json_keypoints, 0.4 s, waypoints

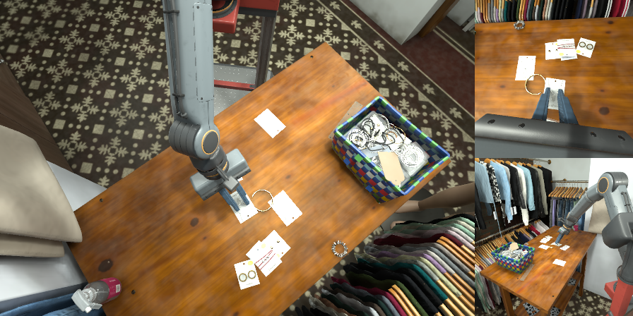R 694 172 28, 27 37 -89, 62 -77 -13, 20. Camera 812 177 768, -31 -4 -95, -13 99 0
{"arm": {"points": [661.1, 126.9, 134.2, 681.4, 187.1, 30.4, 706.2, 156.4, 25.1]}}

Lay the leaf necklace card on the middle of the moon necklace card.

{"arm": {"points": [660.6, 127.0, 125.9, 681.3, 187.4, 22.4, 706.1, 156.6, 17.1]}}
